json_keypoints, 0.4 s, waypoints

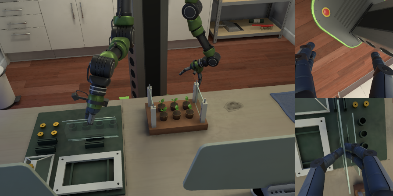R 465 -625 916, -28 -24 -93, -87 47 14, 0, tips 0 -7 145, 12 7 146, -12 7 147. L 78 217 562, -28 -19 -94, -77 -53 34, 126, tips 0 75 145, 12 -74 147, -12 -74 147. Base. Camera 1244 -815 1640, -67 39 -63, 52 85 -3
{"right": {"points": [498.4, -596.0, 1027.6, 473.8, -629.8, 914.7, 456.4, -620.4, 917.4], "thumb": [0.0, -7.2, 144.8], "index": [11.5, 7.4, 146.3], "middle": [-11.5, 7.2, 146.7]}, "left": {"points": [111.7, 240.1, 674.3, 21.5, 177.8, 586.5, 134.5, 255.7, 536.6], "thumb": [0.0, 75.2, 145.4], "index": [11.5, -74.1, 146.5], "middle": [-11.5, -74.1, 146.5]}, "base": [0.0, 0.0, 0.000]}

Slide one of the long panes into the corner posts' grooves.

{"right": {"points": [497.7, -596.5, 1027.8, 473.0, -630.3, 914.9, 455.6, -620.9, 917.6], "thumb": [0.0, 6.1, 137.9], "index": [11.5, -3.5, 141.4], "middle": [-11.5, -4.6, 141.7]}, "left": {"points": [111.1, 239.6, 674.7, 21.0, 177.3, 586.8, 134.1, 255.2, 537.0]}, "base": [17.9, 38.5, 0.000]}
